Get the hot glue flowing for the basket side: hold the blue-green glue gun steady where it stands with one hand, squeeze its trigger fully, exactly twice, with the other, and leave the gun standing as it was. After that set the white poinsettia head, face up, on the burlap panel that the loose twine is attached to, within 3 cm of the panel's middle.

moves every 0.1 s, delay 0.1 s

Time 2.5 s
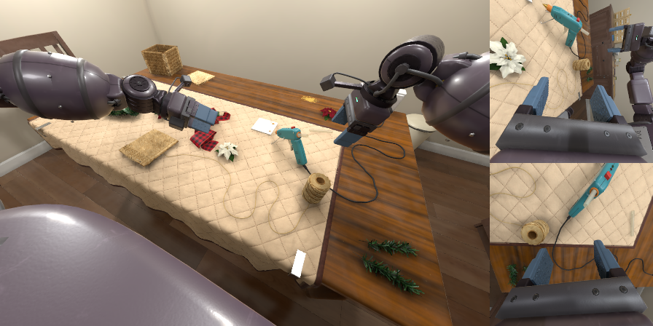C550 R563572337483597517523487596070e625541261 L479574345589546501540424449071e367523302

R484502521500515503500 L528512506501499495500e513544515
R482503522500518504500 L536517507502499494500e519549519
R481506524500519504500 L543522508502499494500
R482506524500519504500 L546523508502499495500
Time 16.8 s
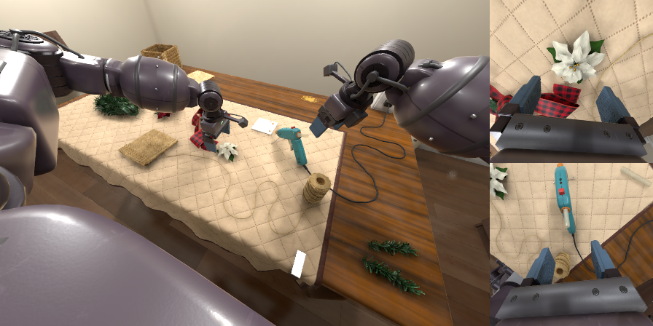C550 R556573342485595527588500547062e619547266 L477609364502600505460506409094e400532334

L511518495
L506515497
L502513499
L501509500
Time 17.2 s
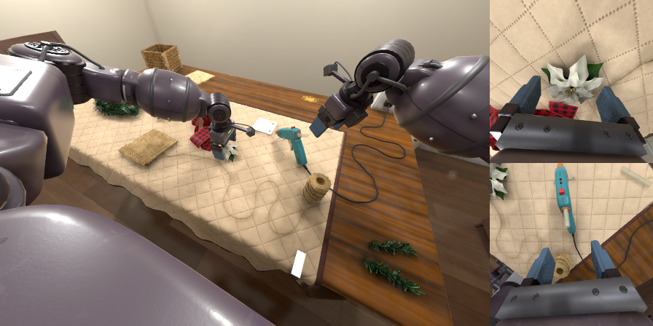C550 R556573342485595527588500547062e619547266 L482617362502600505461506408094e404536336

L501505500
hold
hold
L499500500500500500460
hold
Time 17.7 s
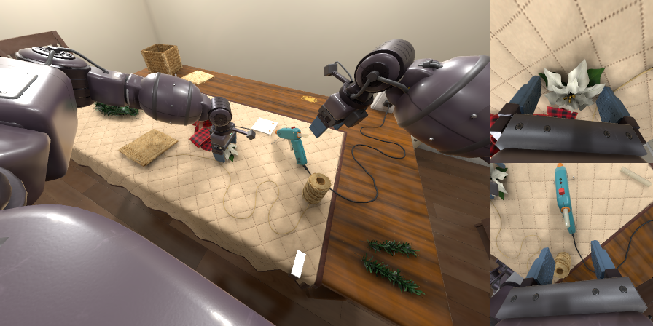C550 R556573342485595527588500547062e619547266 L482619362502600505462506408094e405538336

L500500500
hold
hold
hold
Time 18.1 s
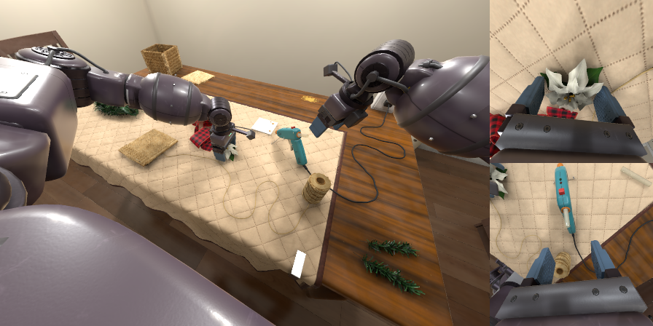C550 R556573342485595527588500547062e619547266 L482619362502600505462506408080e405538336

L500499500
L500496500
L500489500
L500479500
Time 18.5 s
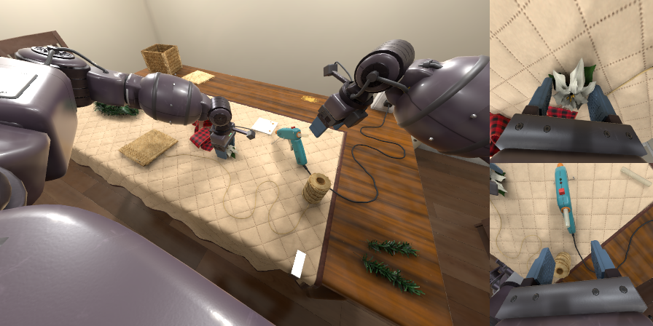C550 R556573342485595527588500547062e619547266 L482619362502600505462506408059e405538336

L499474500
L500475499
L500482500500500500497
L500490500
